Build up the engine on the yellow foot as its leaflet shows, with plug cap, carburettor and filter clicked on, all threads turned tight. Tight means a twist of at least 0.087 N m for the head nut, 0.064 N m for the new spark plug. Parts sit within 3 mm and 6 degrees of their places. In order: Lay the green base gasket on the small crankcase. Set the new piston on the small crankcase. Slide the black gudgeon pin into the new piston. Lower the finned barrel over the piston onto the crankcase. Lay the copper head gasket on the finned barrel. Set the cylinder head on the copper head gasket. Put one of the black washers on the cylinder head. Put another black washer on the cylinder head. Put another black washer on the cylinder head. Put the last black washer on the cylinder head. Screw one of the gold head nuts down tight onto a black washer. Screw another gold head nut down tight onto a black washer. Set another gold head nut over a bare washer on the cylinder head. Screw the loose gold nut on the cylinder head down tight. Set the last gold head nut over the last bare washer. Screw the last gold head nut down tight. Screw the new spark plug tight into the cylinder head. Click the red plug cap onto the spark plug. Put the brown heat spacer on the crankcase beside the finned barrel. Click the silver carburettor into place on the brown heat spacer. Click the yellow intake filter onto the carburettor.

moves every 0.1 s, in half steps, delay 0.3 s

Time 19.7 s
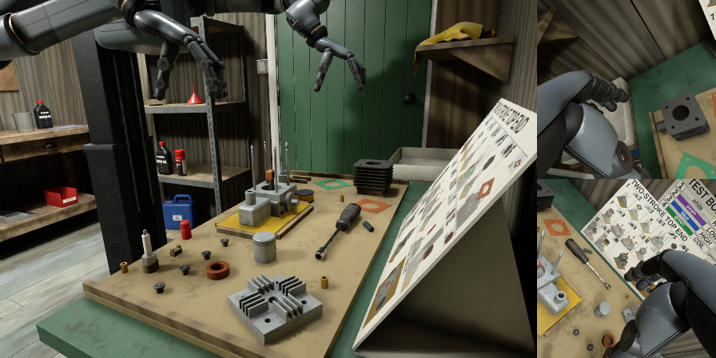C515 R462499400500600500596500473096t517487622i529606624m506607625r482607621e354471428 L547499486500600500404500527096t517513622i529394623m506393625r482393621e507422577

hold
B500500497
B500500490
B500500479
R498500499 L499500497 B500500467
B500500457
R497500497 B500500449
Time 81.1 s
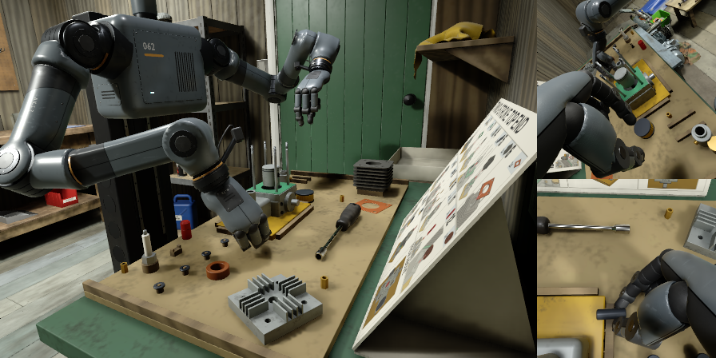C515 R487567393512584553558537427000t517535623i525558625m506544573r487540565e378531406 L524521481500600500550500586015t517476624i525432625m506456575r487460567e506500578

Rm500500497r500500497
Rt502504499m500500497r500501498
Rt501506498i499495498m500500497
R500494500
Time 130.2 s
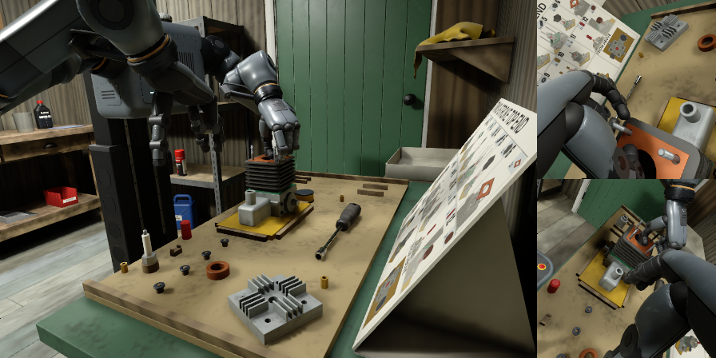C515 R464521377500600499551500586096t517487621i529602625m506607624r487540567e376500380 L500537424501600503457498590018t517477608i526430609m506456568r487458560e507520529

R532530479498510504500t500514500i499490499m500488500 L505468504e512486497
R543542469496514505500t500513500i499490499m500488500 L512452512t500497500i500503500r500500501
R550548463496518505500t500509500i499489500m500488500 L530442531500502500500t500498499i500502499
R552552462496520505500t500509500i499487500m500488500 L548442553500508500500t500495498i500505498m500500499r500500499
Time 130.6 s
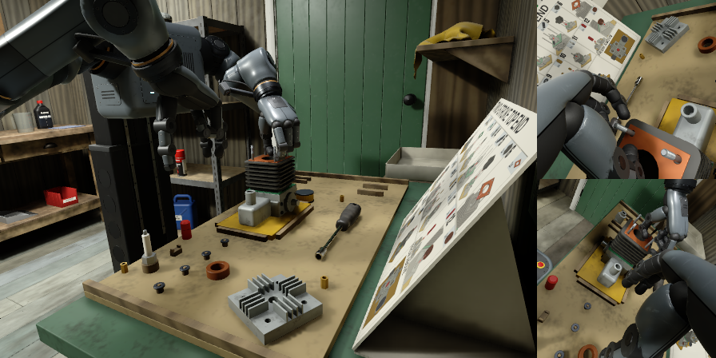C515 R468524374498600499554502584071t517505624i528592625m506594624r487540567e379501379 L501534425501600503457498590017t517477608i526431609m506456574r487459566e508519528

R555552461494520504500i499495500m500488500 L562444570500516500500t500497500i500503500m500500501r500501500
R557552462492518503500t500503500i500495500m500495500 L571450581499522502500t500498500i500503500m500500499
R555552461492518503500t500498500i500499500 L574454584499524502500t500501501i500500501m500500501r500500501
R556554460494520504500t500502500i500497500m500499500 L574456584499526502500t500500499i500501500
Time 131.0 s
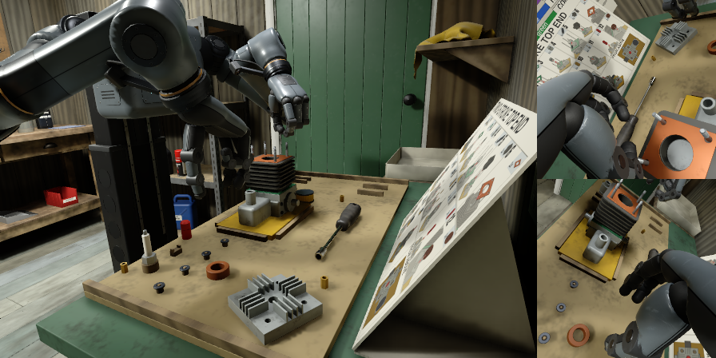C515 R478535366494600497565506576046t517516624i526579625m506579624r487540567e388503379 L510522435501600502462498593011t518473607i526435608m506456574r487460566e512515536

R554554459494520504500t500501500 L574458584499526502500t500499500i500499500
R554552459491518505500t500502500 L574460582499526502500t500499500
R553550461491518505500t500507499i500496499m500496499r500500498 L574460584500526500500
R552548464492518503500t500502500i500499500m500499500r500500501 L567462579500524500500
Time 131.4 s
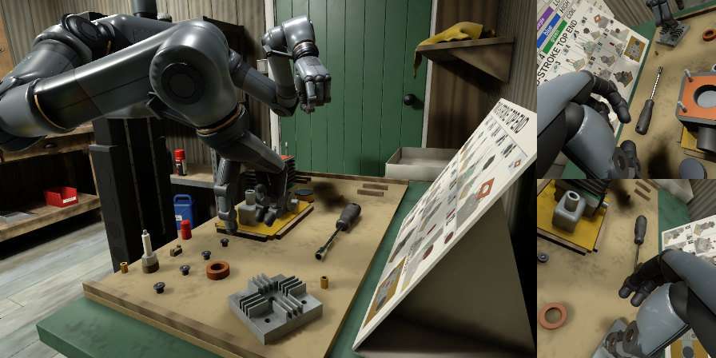C515 R489545358490599495573511567043t517517624i526576625m506577624r487540567e397504380 L524513451501600501478499598010t518473607i526436609m506456575r487460567e513511550

R538538474493514501500t500499500r500500501 L551472561499518502500
R524524480494510499500r500500501 L534482540499512502500
R512512488 L516490518
L505496504
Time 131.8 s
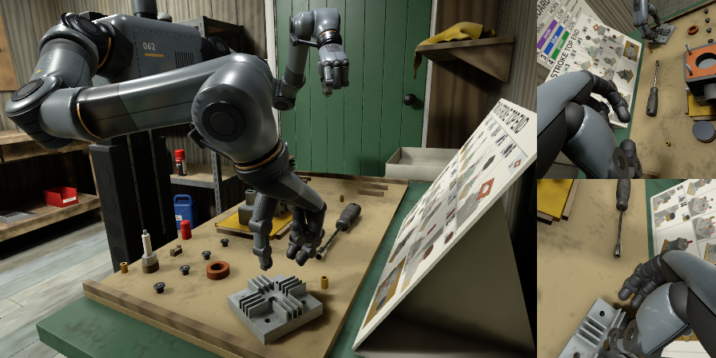C515 R499556350485599492581517556037t517521623i526574624m506574624r487540566e411504382 L538505468501600500496500600010t518472607i526435609m506456575r487460567e513506561

hold
hold
R498508499
R498516499
